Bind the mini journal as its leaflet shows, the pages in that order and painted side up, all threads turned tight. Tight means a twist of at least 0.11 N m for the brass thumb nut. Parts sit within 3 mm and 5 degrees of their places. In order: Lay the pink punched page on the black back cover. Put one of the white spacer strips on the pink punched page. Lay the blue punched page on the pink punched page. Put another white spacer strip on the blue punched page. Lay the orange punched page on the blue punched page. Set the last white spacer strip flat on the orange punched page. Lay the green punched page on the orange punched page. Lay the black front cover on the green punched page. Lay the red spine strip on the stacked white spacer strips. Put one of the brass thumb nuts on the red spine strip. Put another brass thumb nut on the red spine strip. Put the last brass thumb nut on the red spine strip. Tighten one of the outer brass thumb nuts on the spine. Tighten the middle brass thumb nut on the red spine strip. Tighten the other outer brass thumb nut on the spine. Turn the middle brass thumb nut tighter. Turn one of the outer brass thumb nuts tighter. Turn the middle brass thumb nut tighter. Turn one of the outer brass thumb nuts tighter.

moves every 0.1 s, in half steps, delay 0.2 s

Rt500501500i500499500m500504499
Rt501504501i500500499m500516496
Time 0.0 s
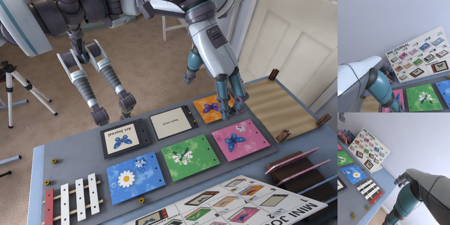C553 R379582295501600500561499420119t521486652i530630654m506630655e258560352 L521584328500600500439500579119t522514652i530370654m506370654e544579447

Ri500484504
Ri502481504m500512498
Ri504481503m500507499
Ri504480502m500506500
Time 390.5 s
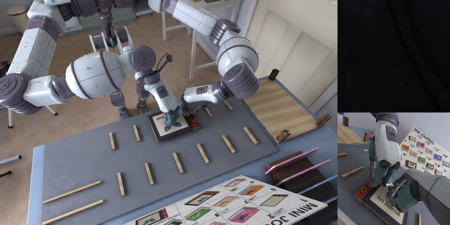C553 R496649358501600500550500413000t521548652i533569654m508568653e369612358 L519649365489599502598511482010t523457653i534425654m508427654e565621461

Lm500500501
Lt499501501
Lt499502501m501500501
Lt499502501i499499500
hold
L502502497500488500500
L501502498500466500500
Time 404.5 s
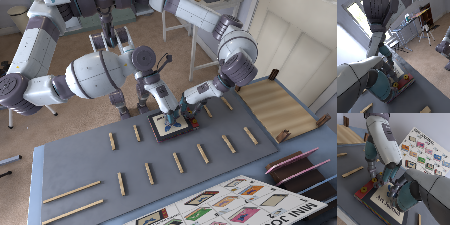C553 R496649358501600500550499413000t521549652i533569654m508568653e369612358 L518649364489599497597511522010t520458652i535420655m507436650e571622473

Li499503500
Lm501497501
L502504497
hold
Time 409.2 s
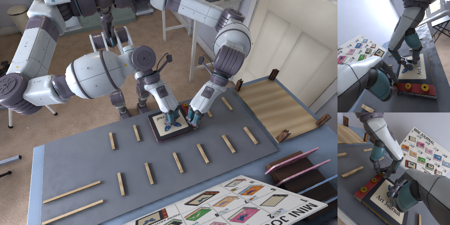C553 R496649358501600500550499413000t521549652i533569654m508568653e369612358 L523649354494599491557511581000t519453651i534426655m509441650e575619484

hold
L501502496500502500500t508471488i495520492m499508496
L501502496500514500500
L501502496500530500500
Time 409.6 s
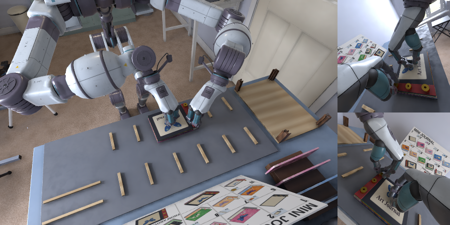C553 R496649358501600500550499413000t521549652i533569654m508568653e369612358 L523649354494599491557511581000t519453652i536428655m508442650e575619484

L500502493500538500500
L500502493502538501500t509471488i494521492
L500502493502538501500
L499502494500538500500
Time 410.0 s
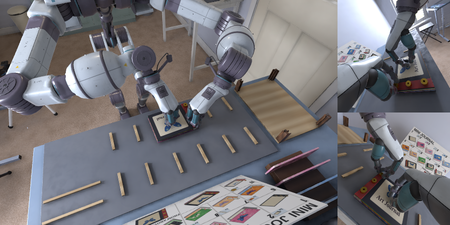C553 R496649358501600500550499413000t521549652i533569654m508568653e369612358 L523649353492599492573511568000t519453652i536428655m507442650e574620480

L499502494500538500500t510470488i493522491e485496461
L499502494502538501500
L500502493503538499500
L500504493503538499500
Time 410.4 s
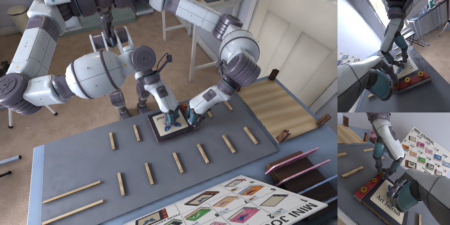C553 R496649358501600500550499413000t521549652i533569654m508568653e369612358 L523649353490599494588511545000t519453652i534427655m507443650e571621473

L500504493501536498500
L500502493501534498500
L499502494502522501500
L501504496502510501500
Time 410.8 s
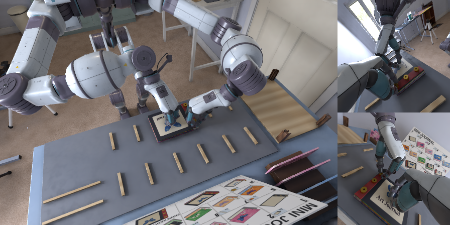C553 R496649358501600500550499413000t521549652i533569654m508568653e369612358 L523649353489599497597511521000t519453652i533426656m507443650e567621464

hold
L501504496501500498500
hold
Lt508477491i498518493m500506497
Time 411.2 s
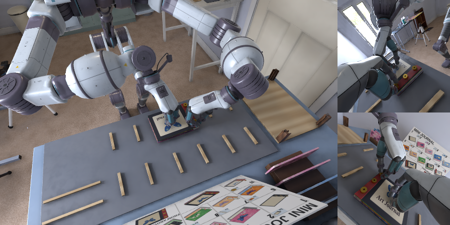C553 R496649358501600500550499413000t521549652i533569654m508568653e369612358 L522649353489599498598511514000t520454652i533426656m507443650e565620460

Lt503492498i499506498m500502499
Lt500501500i499500500m500499500
Li499499500
Lm500499500
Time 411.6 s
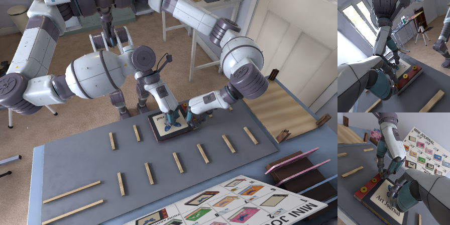C553 R496649358501600500550499413000t521549652i533569654m508568653e369612358 L522649353489599498598511514000t520454653i533426656m506443650e565620460

Lt500500499i500499500m500499500
Lt500502500i500497500m500497500
Lt501506500i500495499m500488502
Lt502508500m501484503
Lt501505500i501499499m502486503
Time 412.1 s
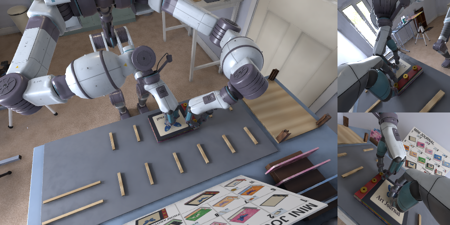C553 R496649358501600500550499413000t521549652i533569654m508568653e369612358 L522649353489599498598511514005t519457653i533422656m507440650e565620460

Lt501501500i501501499m502491502
Lt500499501i501502500
L502504497500498500500
L504504498500482500500i500501500m500499501e514498522
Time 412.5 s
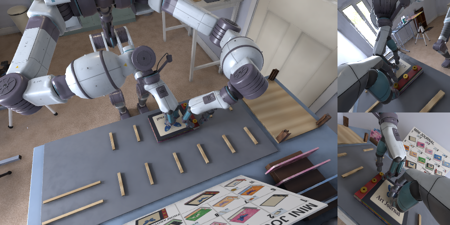C553 R496649358501600500550499413000t521549652i533569654m508568653e369612358 L522649353489599498598511514020t521463653i533421655m508424654e565620460

L503504499500464500500
L504502501500442500500
L503502502500428500500
L505504503499424502500e537496585
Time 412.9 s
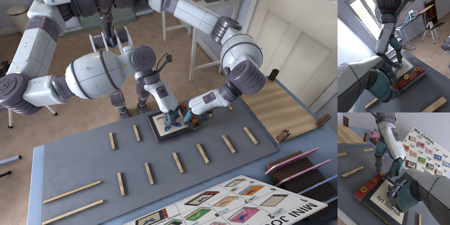C553 R496649358501600500550499413000t521549652i533569654m508568653e369612358 L523649353490599497595510531020t521462654i534422655m509422655e567620464

L503504502499428502500
L502504501497444501500
L500502500496462502500
L501504498497480501500
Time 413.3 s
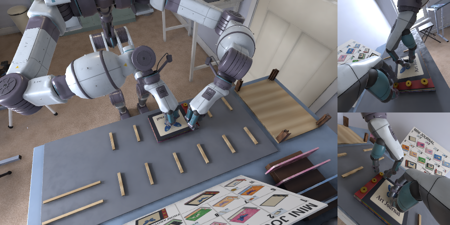C553 R496649358501600500550499413000t521549652i533569654m508568653e369612358 L523649353493600493567509574020t521462654i534422655m509422655e574619479

hold
hold
hold
Lt500495500i500504500m501504500
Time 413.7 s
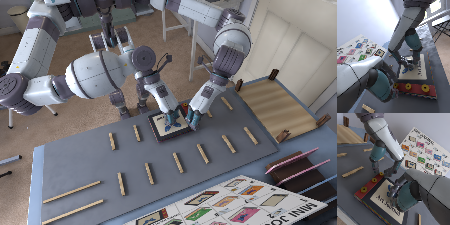C553 R496649358501600500550499413000t521549652i533569654m508568653e369612358 L523649353494599491557511582020t521462654i534422655m509422655e576619484

Lt500494500i500505500m501505500
Lt500494500i500505500m500506500
Lt500494500i500506500m500506500
Lt500499500i500500499m500506500
Li500500499m500506499
